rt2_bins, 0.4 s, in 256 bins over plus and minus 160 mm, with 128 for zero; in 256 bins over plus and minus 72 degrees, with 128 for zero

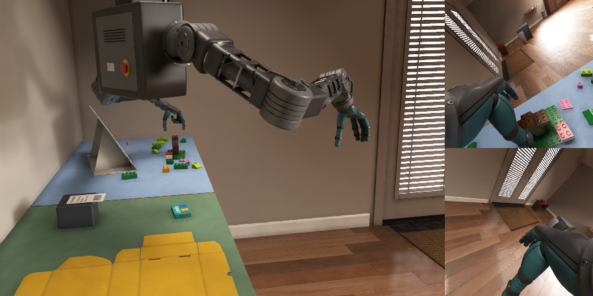R 507 -406 1020, 0 0 -100, 100 0 0, 96, tips 15 -12 123, 21 106 124, 4 106 125, -13 107 122. L 483 622 928, 0 -1 -100, -89 46 -1, 53, tips 15 -1 124, 15 -94 125, 6 -43 72, -10 -41 64. Base. Camera -652 -1224 1334, 60 77 -23, 78 -62 -3

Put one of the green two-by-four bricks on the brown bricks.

0 128 128 128 128 128 128 0 128 128 128 128 128 128 128 128 128 128 128 128 100 82 155 126 129 176 109 128 128 128 128 128 128 128 128 128 128 128 129 128 128 128
